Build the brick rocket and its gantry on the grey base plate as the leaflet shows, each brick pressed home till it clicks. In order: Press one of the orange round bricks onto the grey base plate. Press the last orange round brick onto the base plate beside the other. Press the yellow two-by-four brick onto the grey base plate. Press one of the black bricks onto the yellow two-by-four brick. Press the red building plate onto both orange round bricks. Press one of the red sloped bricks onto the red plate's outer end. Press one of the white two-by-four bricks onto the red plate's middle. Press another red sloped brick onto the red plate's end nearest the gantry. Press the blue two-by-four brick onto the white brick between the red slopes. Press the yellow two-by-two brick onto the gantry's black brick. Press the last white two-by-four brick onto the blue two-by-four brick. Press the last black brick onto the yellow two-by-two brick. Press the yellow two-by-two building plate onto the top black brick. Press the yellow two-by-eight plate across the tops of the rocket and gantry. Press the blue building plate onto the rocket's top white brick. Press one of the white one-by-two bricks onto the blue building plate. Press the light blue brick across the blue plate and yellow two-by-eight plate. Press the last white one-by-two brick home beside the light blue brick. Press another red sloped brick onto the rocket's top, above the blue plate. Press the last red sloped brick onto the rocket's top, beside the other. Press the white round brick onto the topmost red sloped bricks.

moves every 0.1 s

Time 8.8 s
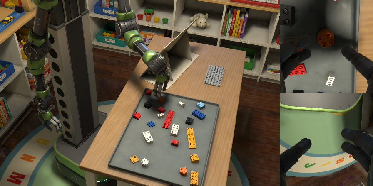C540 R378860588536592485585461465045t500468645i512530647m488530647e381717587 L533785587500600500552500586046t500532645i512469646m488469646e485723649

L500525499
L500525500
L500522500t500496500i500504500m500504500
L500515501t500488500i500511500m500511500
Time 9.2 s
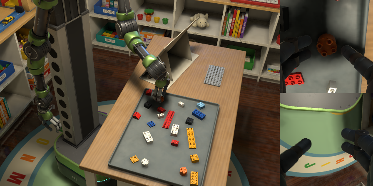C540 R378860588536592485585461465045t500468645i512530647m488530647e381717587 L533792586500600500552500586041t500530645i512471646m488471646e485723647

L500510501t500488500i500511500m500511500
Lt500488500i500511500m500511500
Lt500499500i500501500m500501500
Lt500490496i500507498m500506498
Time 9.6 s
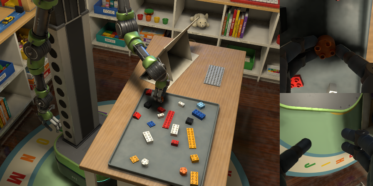C540 R378860588536592485585461465045t500468645i512530647m488530647e381717587 L533793587500600500552500586026t500521646i512478647m488479647e485723647

Lt500479490i500516494m500514494
Lt500472485i500522491m500521491
L500500500t500474487
L500491500t500474487i500524490m500522491
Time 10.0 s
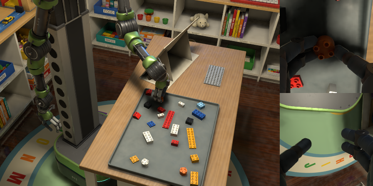C540 R378860588536592485585461465045t500468645i512530647m488530647e381717587 L533793587500600500552500586022t500518644i512479646m488480646e485723647

L500480500t500475488
L499462501499503498500
L499447501496506495500
L499435501494511492500
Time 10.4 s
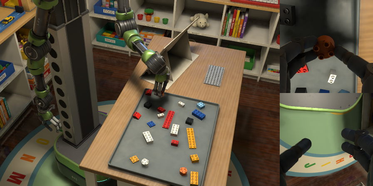C540 R378860588536592485585461465045t500468645i512530647m488530647e381717587 L533781586503600497555501583022t500518644i512479646m488480646e484724650

L498428502492514489500
L498423502491516487500
L498422503491516487500
L499424502491515488500
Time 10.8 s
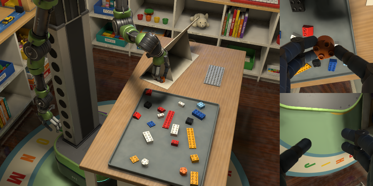C540 R378860588536592485585461465045t500468645i512530647m488530647e381717587 L533756587515598485569501573022t500518644i512479646m488480646e480725657

L499428502491515489500
R500503500 L499438502492513490500
L500450502493511492500
L500468501
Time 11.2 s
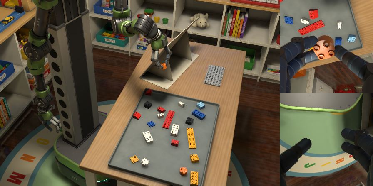C540 R378860588536592485585461465045t500468645i512530647m488530647e381717587 L533736587521594474578499563022t500518644i512479646m488480646e478725661

L500484501
hold
hold
hold
hold
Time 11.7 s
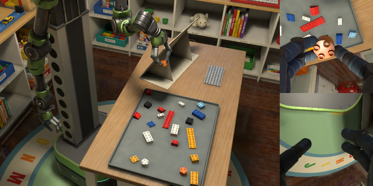C540 R378860588536592485585461465045t500468645i512530647m488530647e381717587 L533733587522594473579499561022t500518644i512479646m488480646e478725661

B500500498
B500500491
B501501481
B502502470
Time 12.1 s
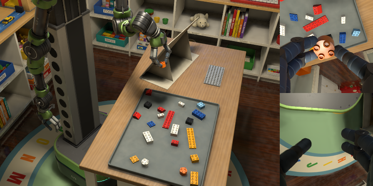C540 R377861590535592484584461462045t500468645i512530647m488530647e380718588 L531733583521594472581499558022t500518644i512479646m488480646e479725659

Lt500476489i500525490 B502502461
B503502452
B503503444
B504503437
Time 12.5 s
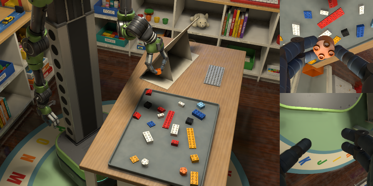C540 R373860599532592479577461449045t500468645i512530647m488530647e376717596 L524734568516594469589499545022t500518644i512479646m488480646e485725652

B504503432
B504503427
B504503424
B505504422
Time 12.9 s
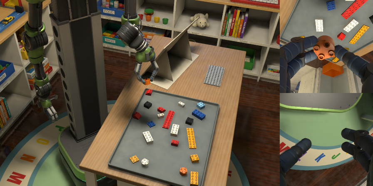C540 R370860612527592472563461433045t500468645i512530647m488530647e372717608 L510733548509594466597499523022t500518644i512479646m488480646e491725639

B504504421
R500502501 B504504422
B504503424
B504503427
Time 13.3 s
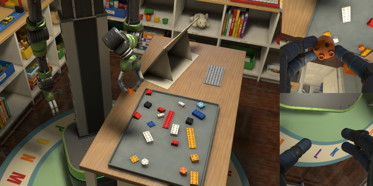C540 R370860627519592466546461420045t500468645i512530647m488530647e372717623 L491733531501594465600499500022t500518644i512479646m488480646e494725625

B504503432
B504503438
B503503445
B503502453
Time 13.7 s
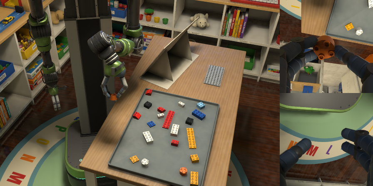C540 R373860638513592464530461413045t500468645i512530647m488530647e373717634 L474734522494594466598499482022t500518644i512479646m488480646e494725612

B502502462
B501501472
B501501482
B501500491
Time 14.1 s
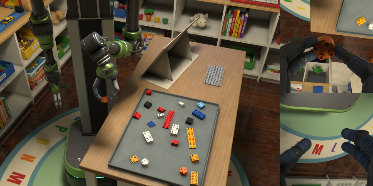C540 R374860643510592463524461411045t500468645i512530647m488530647e375717639 L467733519492594466597499474022t500518644i512479646m488480646e493725607

hold
hold
hold
L511504492500496500500t500477490i500525489m500523491
L522507483501491500500
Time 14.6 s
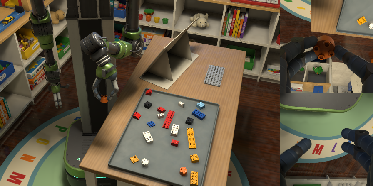C540 R374860643510592463524461411045t500468645i512530647m488530647e375717639 L467734518492594466597499475022t500518644i512479646m488480646e493725606

L538511473502486500500
L551514468503481500500
L562516467503478500500
L569517470503477500500
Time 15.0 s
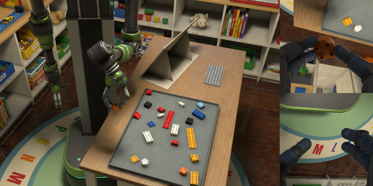C540 R374860643510592463524461411045t500468645i512530647m488530647e375717639 L481737509498595468600500493022t500519644i512480646m488481646e491724600

L574517476503477500500
L576517482503476500500
L578517488503476500500
L578517493503476500500
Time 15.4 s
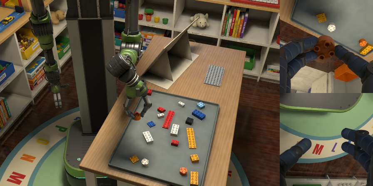C540 R374860643510592463524461411045t500468645i512530647m488530647e375717639 L505743501505596472598501519022t500519644i512480646m488481646e493723592

L579517499502477501500
L579517504502477501500
L578516510502477501500
L577516515503477501500
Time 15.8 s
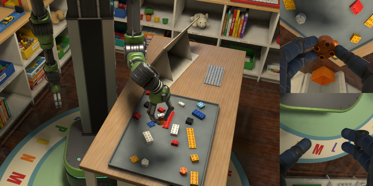C540 R374860643510592463524461411045t500468645i512530647m488530647e375717639 L530748500510597477590501543022t500519644i512480646m488481646e498722587

L576516520503478501500
L575516524503478501500
L574516529502478501500
L572516533502478501500
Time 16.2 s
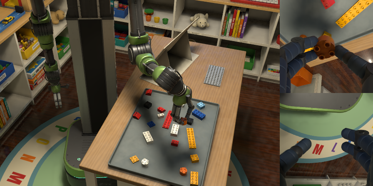C540 R374860643510592463524461411045t500468645i512530647m488530647e375717639 L555753507513598483577501564022t500519644i512480646m488481646e505721583

L570516537502478502500
L567515541502478502500
L565515545501479502500
L562515548501479502500
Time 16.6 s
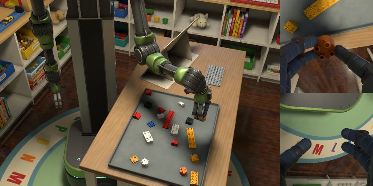C540 R374860643510592463524461411045t500468645i512530647m488530647e375717639 L577758518514598488559502581022t500519644i512480646m488481646e513719582

L559515552501479502500
L556515555501479502500
L553515559501479502500
L550515561501479502500
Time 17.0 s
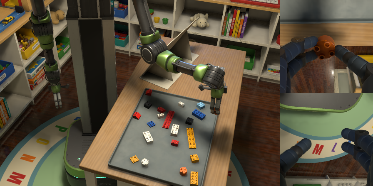C540 R374860643510592463524461411045t500468645i512530647m488530647e375717639 L597763535513599492539503592022t500519644i512480646m488481646e521717583

L547514564501479502500
L543515566501479502500
L539514569501479502500
L535515571501480502500
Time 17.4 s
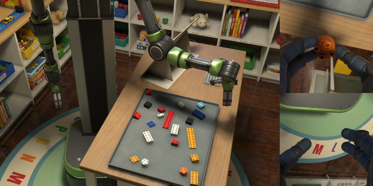C540 R374860643510592463524461411045t500468645i512530647m488530647e375717639 L612768556511599496516503599022t500519644i512480646m488481646e530715587

L531514573500480502500
L527514574500480503500
L523514576500480503500
L519514577500480502500
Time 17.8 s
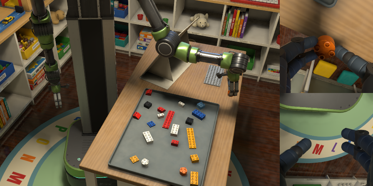C540 R374860643510592463524461411045t500468645i512530647m488530647e375717639 L623772579509600498494503600022t500519644i512480646m488481646e538713593

L514515578500480502500
L510514578500480502500
L505514579499480502500
L500514579499480502500
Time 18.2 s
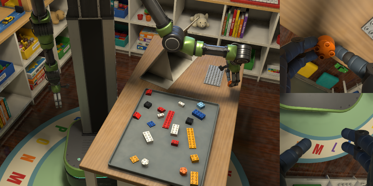C540 R374860643510592463524461411045t500468645i512530647m488530647e375717639 L627777604506600499472503596022t500519644i512480646m488481646e544710602

L496514579499480502500
L491514579499480502500
L486514578499480502500
L482514575499480502500
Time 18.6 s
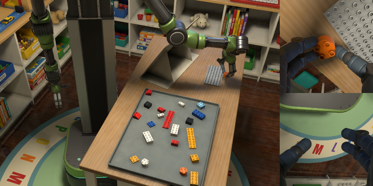C540 R374860643510592463524461411045t500468645i512530647m488530647e375717639 L626782630504600498451504587022t500519644i512480646m488481646e548708612

L479513566499482502500
L478513555499485502500
L482515539499489501500
L487517525500493501500
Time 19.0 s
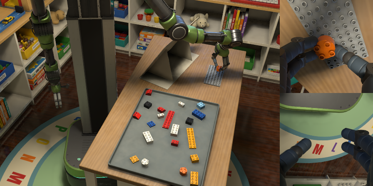C540 R374860643510592463524461411045t500468645i512530647m488530647e375717639 L620786649502600497436504577022t500519644i512480646m488481646e549707621

L493514513
hold
hold
hold
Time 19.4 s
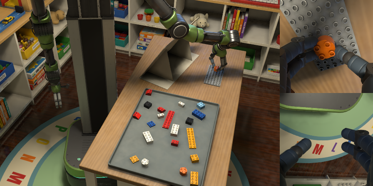C540 R374860643510592463524461411045t500468645i512530647m488530647e375717639 L619789653502600497434503575022t500519644i512480646m488481646e550706622

hold
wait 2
L499500498
hold
hold
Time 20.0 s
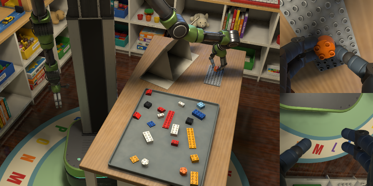C540 R374860643510592463524461411045t500468645i512530647m488530647e375717639 L619789652502600497434503575022t500519644i512480646m488481646e550706622

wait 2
L498502497
L497503495499500500500
L496505493
L496505493
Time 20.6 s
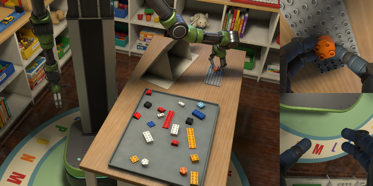C540 R374860643510592463524461411045t500468645i512530647m488530647e375717639 L618790651502600497434504575022t500519644i512480646m488481646e549707622

hold
L498502497
hold
Lt500477491i500525489m500523490
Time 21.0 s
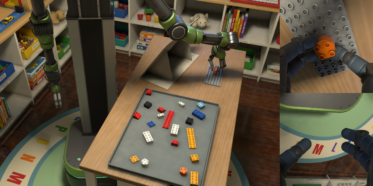C540 R374860643510592463524461411045t500468645i512530647m488530647e375717639 L617791650502600496434504575022t500519644i512480646m488481646e548707621

hold
hold
L499502499t500475489m500521490
L499503499501501500500
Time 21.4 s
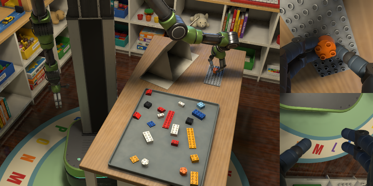C540 R374860643510592463524461411045t500468645i512530647m488530647e375717639 L617791650502600496434504575022t500520645i512481645m488482645e548707621

L499504499
L500505499
L500505499501500500500
L500506499
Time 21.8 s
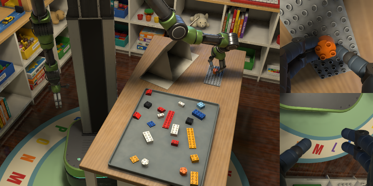C540 R374860643510592463524461411045t500468645i512530647m488530647e375717639 L617792650502600497434503575022t500520645i512481645m488482645e549707621

L499508499
L499510500
L499513500
L499514500i500523490m500520492
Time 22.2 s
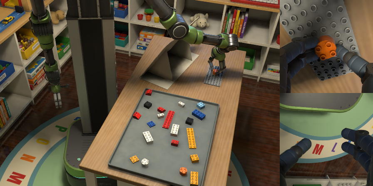C540 R374860643510592463524461411045t500468645i512530647m488530647e375717639 L617794650502600498434503575021t500520645i512481645m488482645e550706621

hold
L498512499t500472486i500520493m500519493
hold
hold
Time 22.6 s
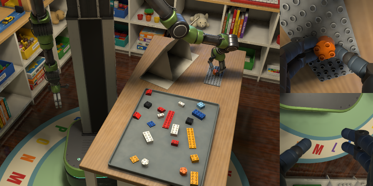C540 R374861643510592463524461411045t500468645i512530647m488530647e375718639 L617794650502600498434503575021t500519644i512480645m488481645e551706621

L499511499
hold
hold
L499505499
L499500499t500480492i500517495m500516495
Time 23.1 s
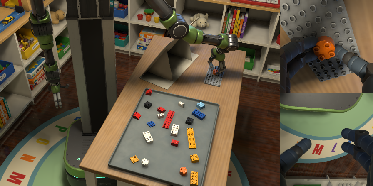C540 R374861643510592463524461411045t500468645i512530647m488530647e375718639 L617794650502600498434503575021t500518644i512479645m488481645e550706621

L499500499t500493498i500506499m500506499
Lt500501500i500499500m500499500
Lt500502500i500498500m500498500
Lt500502500i500497500m500497500
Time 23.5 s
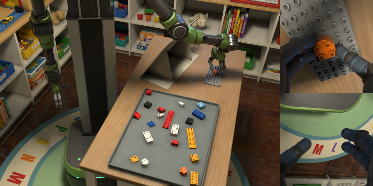C540 R374860643510592463524461411045t500468645i512530647m488530647e375717640 L617794650502600498434503575027t500521644i512477646m488478646e549707621

Lt500503500i500496500m500496500
Lt500507500i500495500m500494500
Lt500506500
L500500500t500505501m500497501
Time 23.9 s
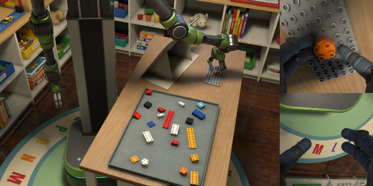C540 R374860643510592463524461411045t500468645i512530647m488530647e375717640 L617794650502600498434503575039t500528645i512472646m488472646e549707621

hold
L500498500t500504501i500497501m500497501
L500489499i500497500m500497500
L501480496500499500500
L505478488500495500500i500499500
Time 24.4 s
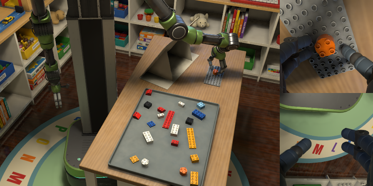C540 R374860643510592463524461411045t500468645i512530647m488530647e375717639 L617791650502600498434503575045t500532646i512470646m488470647e548708621

L510483476500490500500
L517490460500484500500
L522495446500478500500
L524498435500474500500
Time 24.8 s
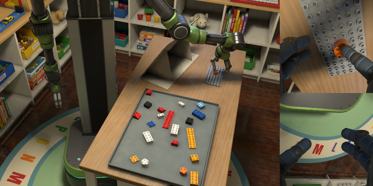C540 R374860643510592463524461411045t500468645i512530647m488530647e375717639 L622786639502600498423503564046t500532646i512469647m488469647e553705618

L523499428500472500500
L519499424499471499500
L516498422499471497500
L512498421498471495500
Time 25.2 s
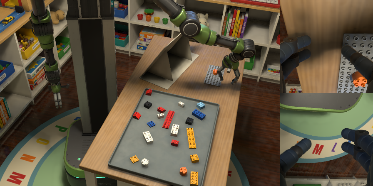C540 R374860643510592463524461411045t500468645i512530647m488530647e375717639 L628786615504600499407504537046t500532646i512469647m488469647e563695609

L508498421497471495500
L504499421496471495500
L501499420496471496500
L498500420496471497500
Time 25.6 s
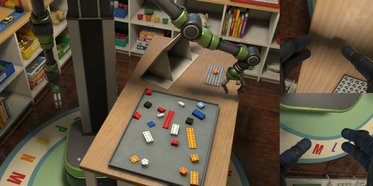C540 R374860643510592463524461411045t500468645i512530647m488530647e375717639 L630785590510599500401510505046t500532646i512469647m488469647e563694600

L495500420496471499500
L491500420496471500500
L488499421496471501500
L484499421496471502500
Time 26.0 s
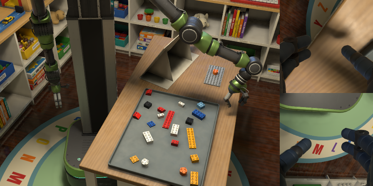C540 R374860643510592463524461411045t500468645i512530647m488530647e375717639 L627785564511599500404510473046t500532646i512469647m488469647e562694590

L480499422496472503500
L476499423496473504500
L473500424497473505500
L470500425498473506500
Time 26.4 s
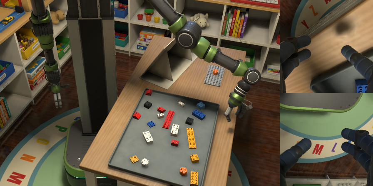C540 R374860643510592463524461411045t500468645i512530647m488530647e375717639 L619785540506600500417506445046t500532646i512469647m488469647e558694581

L467500426499473506500
L464499428499474504500
L460499430499474502500
L456499432499473501500
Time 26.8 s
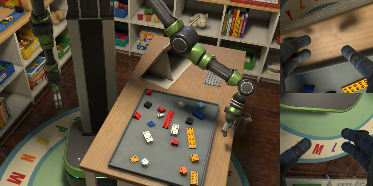C540 R374860643510592463524461411045t500468645i512530647m488530647e375717639 L608784516501600502436502423046t500532646i512469647m488469647e551696573

L453499434499473500500
L450499436498473500500
L447499438498474500500
L445499441498474500500
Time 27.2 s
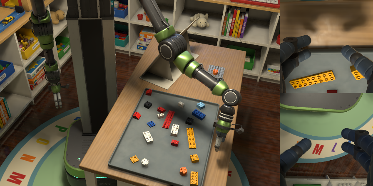C540 R374860643510592463524461411045t500468645i512530647m488530647e375717639 L592784496500600501462502408046t500532646i512469647m488469647e539703568

L442499443499474500500
L440499446499474500500
L438499449499474500500
L440499454498476500500
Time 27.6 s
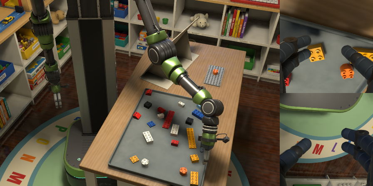C540 R374860643510592463524462411045t500468645i512530647m488530647e375717639 L573784478500600502490502401046t500532646i512469647m488469647e527706564

L444500460498478500500
L455505470499483500500
L467508478499488500500
L481508488499493500500
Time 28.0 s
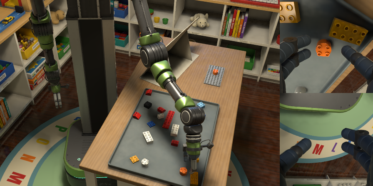C540 R374860643510592463524461411045t500468645i512530647m488530647e375717639 L557784468500600501511501401046t500532646i512469647m488469647e519707560

L490505494
hold
hold
hold
